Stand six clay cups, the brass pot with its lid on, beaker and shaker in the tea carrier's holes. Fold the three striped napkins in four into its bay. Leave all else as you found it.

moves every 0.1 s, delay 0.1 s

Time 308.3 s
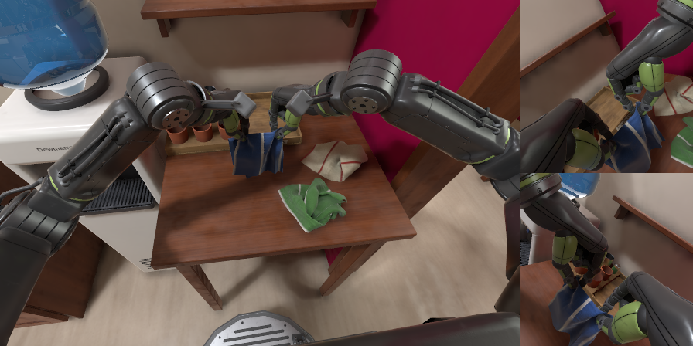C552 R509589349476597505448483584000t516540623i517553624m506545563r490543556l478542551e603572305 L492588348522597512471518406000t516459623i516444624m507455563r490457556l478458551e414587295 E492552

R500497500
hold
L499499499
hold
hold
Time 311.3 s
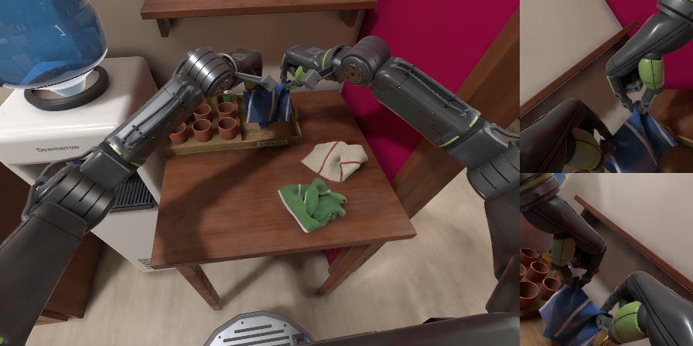C552 R516589395471588537449453572000t516540623i517553624m506545563r490543556l478542551e595575309 L498589394518588543470547417000t516459623i516444624m507455563r490457556l478458551e430582302 E492552

R496504530507500500500 L495504531507500501500
R496503530507500501500 L495504531508500501500
R496503530507501501500 L494505531508499500500
R496503530507501501500 L494504530507499500500
R496504530507500501500 L495504529507500501500e521481508
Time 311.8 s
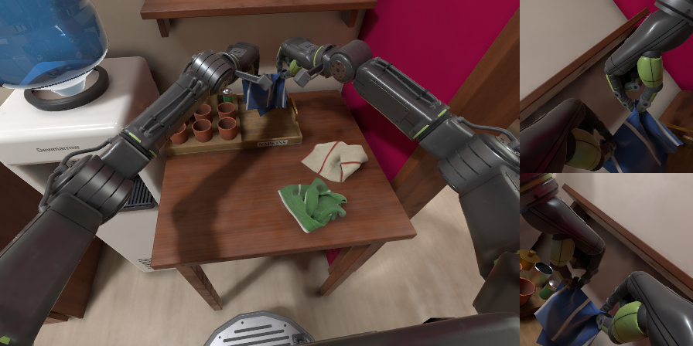C552 R514592413470583547450444566000t516540623i517553624m506545563r490543556l478542551e584576314 L496591412516582554469556423000t516459623i516444624m507455563r490457556l478458551e439578305 E492552

R497503527507500501500 L496504527506500501500e524476507
R498501522506500501500 L496503523505500500500e529474507
R498501515504500500500 L497502515504500500500e528479504
R498500509503501500500 L495498509504499500500e522484502
L495497503
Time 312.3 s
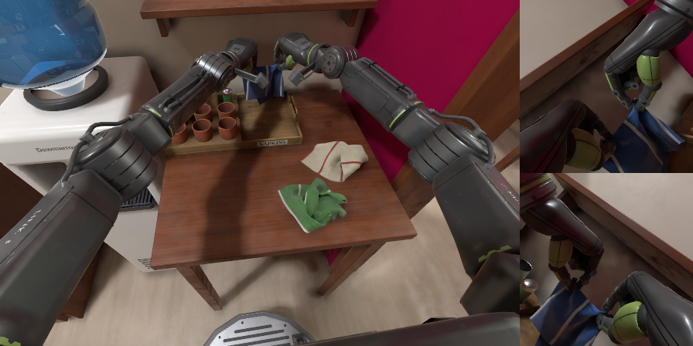C552 R513594425469578555450438561000t516540623i517553624m506545563r490543556l478542551e575575318 L495594425516578561468562429000t516459623i516444624m507455563r490457556l478458551e451566308 E492552

hold
R500498498500500500500
hold
hold
hold
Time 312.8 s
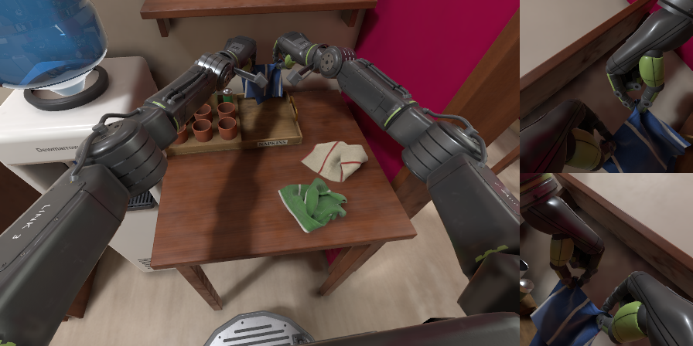C552 R513594426469577556451437560000t516540623i517553624m506545563r490543556l478542551e574575318 L495593426516577562468563429000t516459623i516444624m507455563r490457556l478458551e453565308 E492552

R500498497
hold
hold
hold
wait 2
R500499496 L499500494
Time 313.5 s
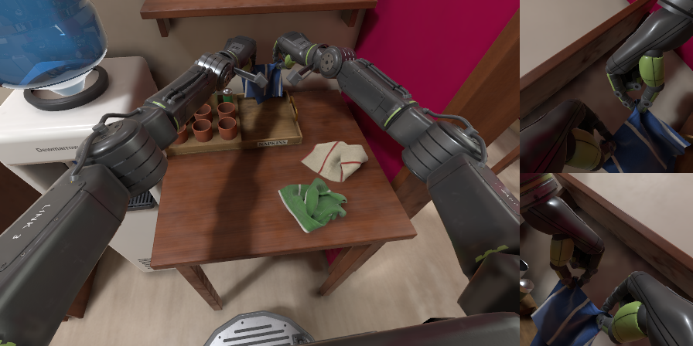C552 R512594426469577556451437560000t516540623i517553624m506545563r490543556l478542551e574575318 L495593426516577562468563429000t516459623i516444624m507455563r490457556l478458551e453565308 E492552

R500501494500500499500 L499501492499500500500
R500503491499500498500 L499504490498500500500
R500505489499500498500 L500506488e484508499
R500507487499499497500e509501497 L501508485498500500500e482509499
R500509486499499497500 L501510483497500499500e482509499
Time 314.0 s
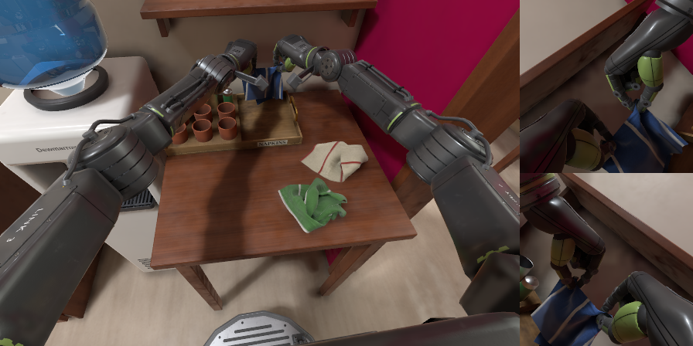C552 R513597423471578555449439561000t516540623i517553624m506545563r490543556l478542551e578576317 L495596423515578561468562428000t516459623i516444624m507455563r490457556l478458551e445569308 E492552

R501510485499500497500 L501511483497500499500e484510497
R501512484498500497500 L501512484
R501511485498500498500 L501512484498500500500
R500512485498500498500 L501513484497501500500
R500513485499500498500 L501512485497501499500
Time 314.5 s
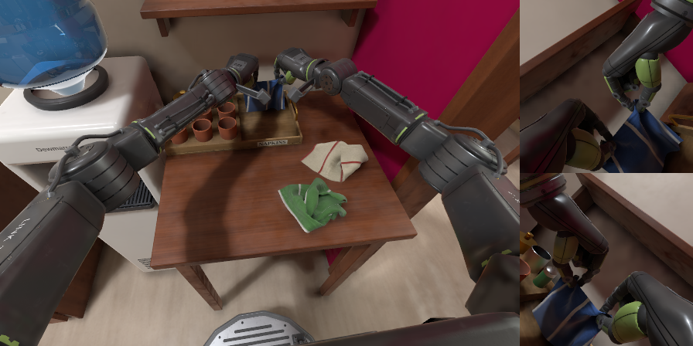C552 R514603416475581553446443562000t516540623i517553624m506545563r490543556l478542551e583580314 L496602415516581557469559425000t516459623i516444624m507455563r490457556l478458551e437576306 E492552

R500512485499500498500 L501512485497500499500
R501512485499499498500 L501512485497500499500
R501512485498499498500 L501513485498501500500
R500513485498500498500 L501513485498501500500
R500512485499500498500 L501512485497501500500
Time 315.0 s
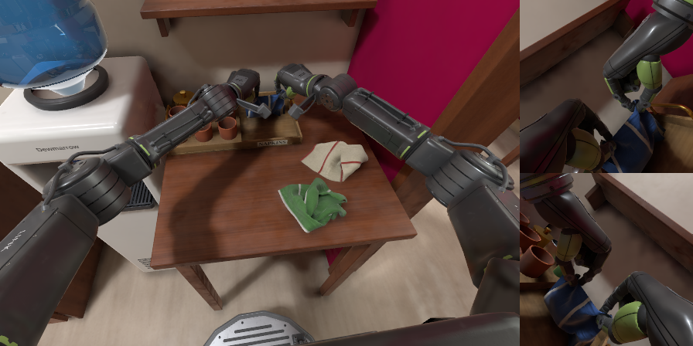C552 R515610409477583550444447563000t516540623i517553624m506545563r490543556l478542551e586585310 L497610408517583553468555423000t516459623i516444624m507455563r490457556l478458551e433582303 E492552

R501513485499500498500 L501512486497500499500
R501513485498500498500 L501512486498500499500
R501513486498500498500 L501513485498501500500
R500512486499500498500 L501512486497501500500
R500511487499500498500 L501512488
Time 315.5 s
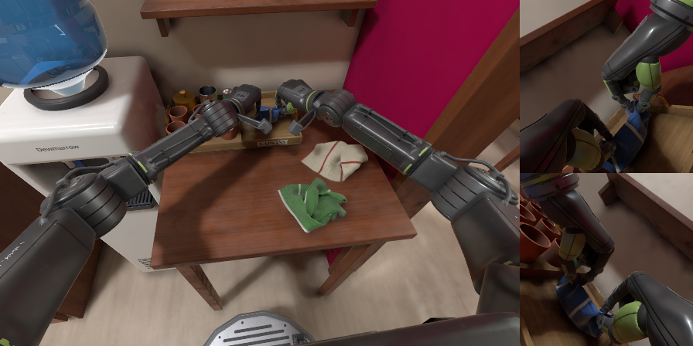C552 R516618402480585548442450565000t516540623i517553624m506545563r490543556l478542551e589590305 L498617401518586549468552421000t516459623i516444624m507455563r490457556l478458551e430587300 E492552

R500510489499499498500 L501510489498500499500
R501510491499499499500 L500510490
R500509493499500499500 L500509492499500500500e498502498
R500507494 L500507494e499500499
R499506495499500500500 L499505496499500500500e501502499
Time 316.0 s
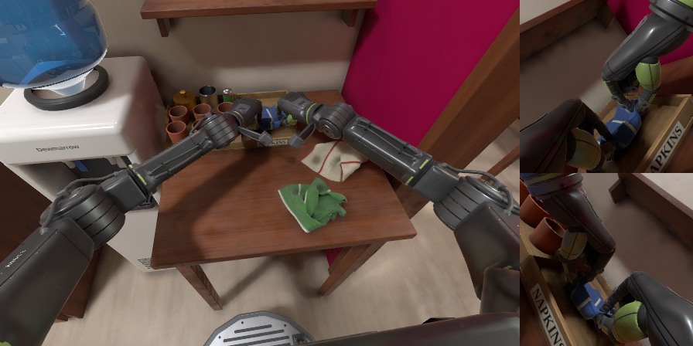C552 R516624397482587546441453565000t516540623i517553624m506545563r490543556l478542551e590592303 L499623396519587546468550419000t516459623i516444624m507455563r490457556l478458551e429590298 E492552

R500504496 L499505496e501503499
R500502497 L500502497
L500500498
R499499499
hold
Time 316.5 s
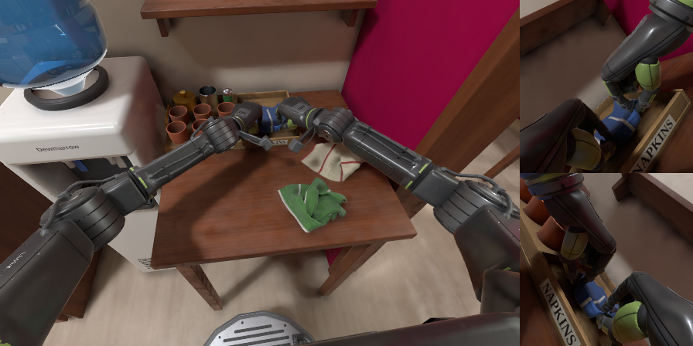C552 R516626396482587546441453566000t516540623i517553624m506545563r490543556l478542551e591593302 L499625395519587545468549419000t516459623i516444624m507455563r490457556l478458551e429591298 E492552

hold
hold
hold
hold
R498498498
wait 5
Rt501513495i502487495
Rt501511496i502489496
Rt501510496i502490496m500500501r500500501 L499498499t501488495i503515494m500500501r500501500
R500498499t500504499i501497499m500498503r500498503l501499503 Lt500495499i501507498m500500502r500500503l501502503
Rt499497501i499504501m500500506r500499505l501497505 Lt500504501i500499500m499500506r500504506l501502506
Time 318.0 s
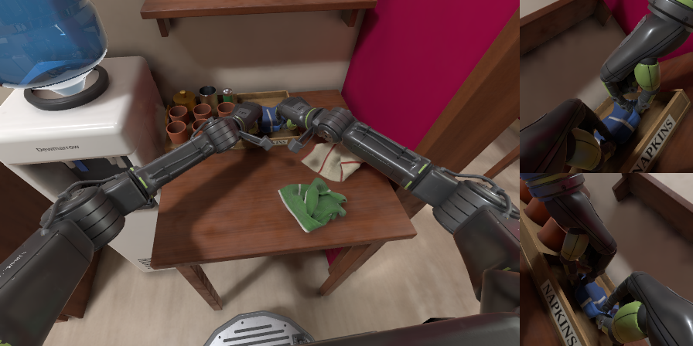C552 R516626396482587546441453566000t516540623i517553624m506545564r490542557l478541552e591593302 L499625395519587545468549419000t516459623i517444624m507455564r490457557l478458552e429591298 E492552

Rt499494501i499506501m500499506r500498505l500498504 Lt499507501i499496501m499501506r500502509l501502507
Rt499494501i498507501 Lt499508501i499495501
Ri499504501m500500502r500500502l500500502 Lt499505501i499497501m500500502l500501503
R499498499t500496500i499504500m500500502r500500502 Lt500504500i500496500m500500502
Rm500500502r500500502l501500502 L499498498t500503500i500497500m500500502r500500501
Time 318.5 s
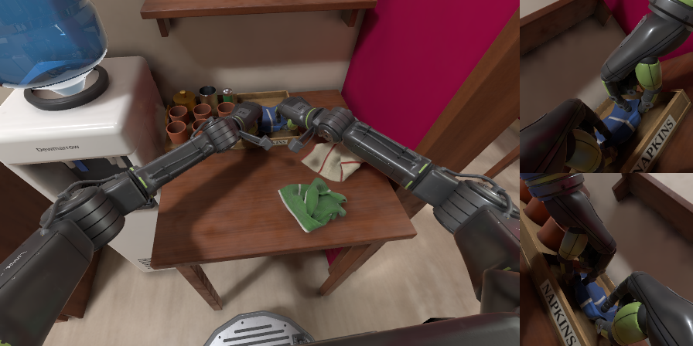C552 R516626396482587546441453566004t515533624i515561626m506544570r490541563l478539557e591593302 L499625395519587545468549419005t515467624i516439625m506456570r490459566l479461559e429591298 E492552

Rm500500502r500500502l501500502 Lt500502500m500500502
Rm500500502r500500502 Lm500500502
R499496498t500498500i500503500m500500502 L499497498t500503500i499497500m500500502
R500493497r500499501l500500501 L499494497
R501489495t500497500i500503500 L498488495t500504500i499497500m500501501
